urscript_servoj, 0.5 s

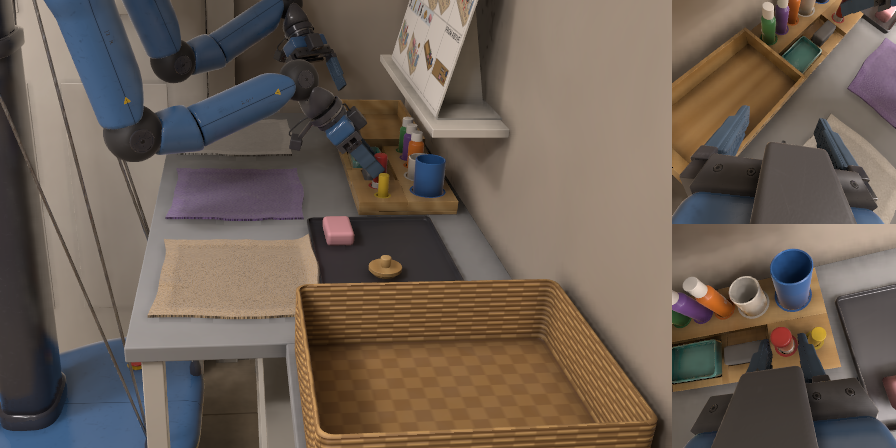R joints -26 8 99 -18 -69 26, 593 -41 71, 67 0 -74, 0 -100 0, 38. L joints 33 14 101 45 -109 -73, 521 323 126, 36 -56 -74, -84 -54 0, 94. Torso joints 649. Base. Camera 361 -1495 624, 10 90 -42, 99 -9 4
servoj([-0.4469, 0.1432, 1.7273, -0.3133, -1.2025, 0.4590]) # right
rq_move(151) # right
servoj([0.5736, 0.2502, 1.7622, 0.7815, -1.8964, -1.2727]) # left
rq_move(0) # left
set_torso([0.649])
set_base([0.000, 0.000, 0.0000])

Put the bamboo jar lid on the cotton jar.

servoj([-0.3381, -0.0708, 2.0229, -0.2563, -1.1949, 0.3354]) # right
servoj([0.5729, 0.2511, 1.7602, 0.7809, -1.8957, -1.2727]) # left
